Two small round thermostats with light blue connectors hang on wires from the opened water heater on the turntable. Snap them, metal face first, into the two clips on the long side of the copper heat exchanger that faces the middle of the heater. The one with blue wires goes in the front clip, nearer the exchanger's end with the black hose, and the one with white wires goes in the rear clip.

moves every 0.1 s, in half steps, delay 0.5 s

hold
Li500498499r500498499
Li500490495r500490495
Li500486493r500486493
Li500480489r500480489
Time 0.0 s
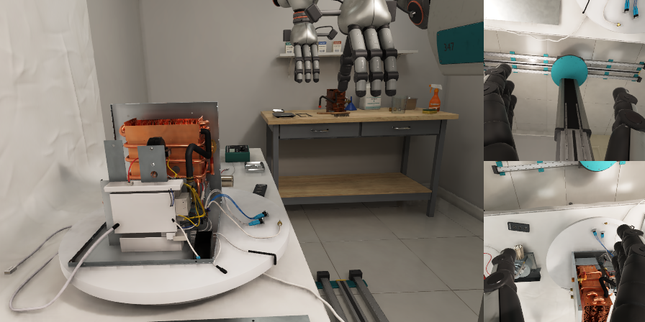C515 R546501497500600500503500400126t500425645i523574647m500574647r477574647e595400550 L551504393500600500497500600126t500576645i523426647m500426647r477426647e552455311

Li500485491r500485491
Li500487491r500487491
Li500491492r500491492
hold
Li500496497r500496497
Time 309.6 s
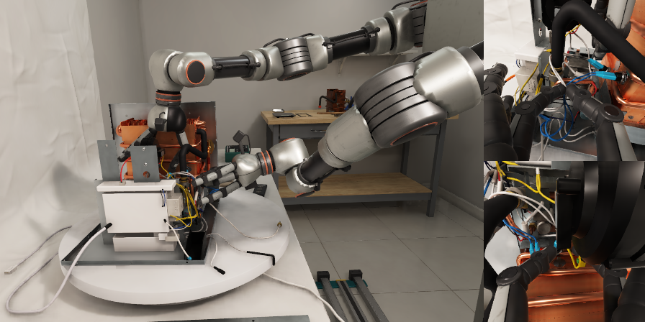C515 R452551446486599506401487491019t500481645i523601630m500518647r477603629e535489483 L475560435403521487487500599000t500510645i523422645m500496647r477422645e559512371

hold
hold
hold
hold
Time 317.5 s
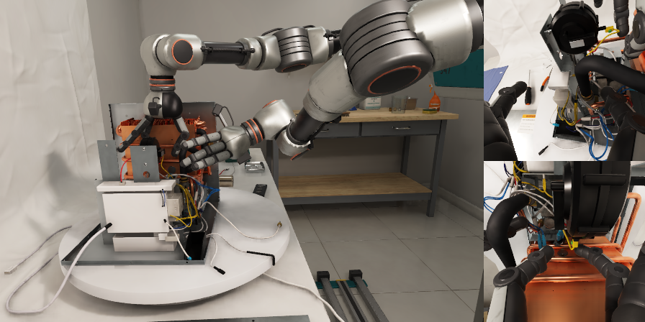C515 R452543446495600504400495494026t500477645i523601630m500521647r477603629e534484477 L470548425412539474490539592098t500559645i523397629m500443647r477398630e550492367

L498500501
hold
L492504502503502496500
L485506501506502495500
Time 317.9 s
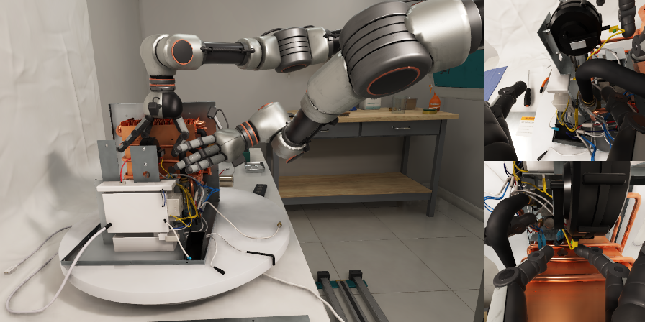C515 R452543446495600504400495494026t500477645i523601630m500521647r477603629e534484477 L468549424412539474490539592099t500559645i523397629m500442647r477398630e550493368

L481506498508502494500e497492499
L482506500508502494500e497488499
L487506500505502493500e496488502
L488506499504502494500e497490504
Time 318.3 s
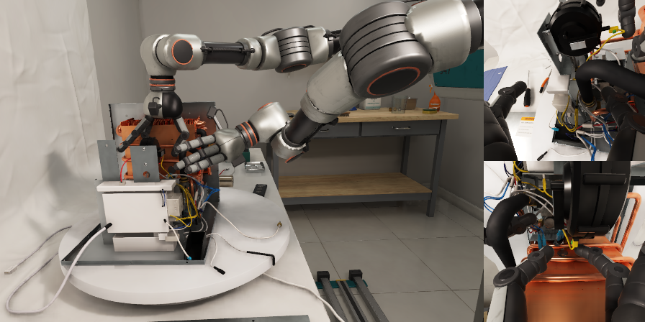C515 R452543446495600504400495494026t500477645i523601630m500521647r477603629e534484477 L467549424412540474491538592099t500559645i523397629m500442647r477398630e550493368

L488504499502502495500e498488505
L490506498e500488504
L490506498500502496500e498490505
L490506498e500492504
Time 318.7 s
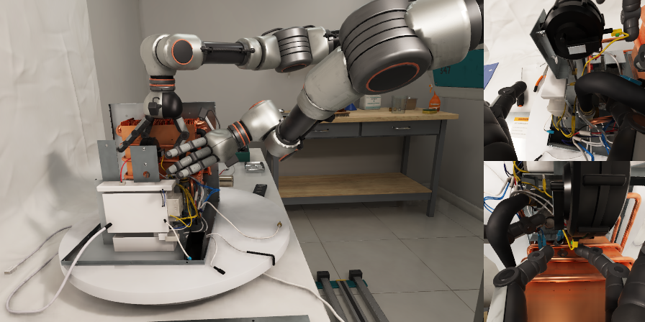C515 R452543446495600504400495494026t500477645i523601630m500521647r477603629e534484477 L463550424413545478494534594099t500559645i523397629m500442647r477398630e550491368

L488506499501500497500e503498505
L488506497500500500500
L488508499
L490508498499500503500
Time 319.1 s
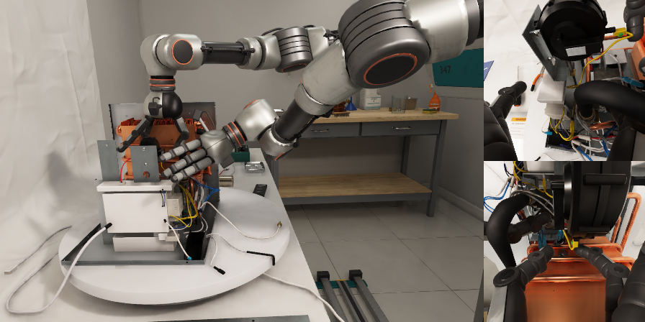C515 R452543446495600504400495494026t500477645i523601630m500521647r477603629e534484477 L461552424415548479496533594099t500559645i523397629m500442647r477398630e550489369

L488506497500500504500
L488504497499500507500
L488502497499500507500
L488502499499500507500
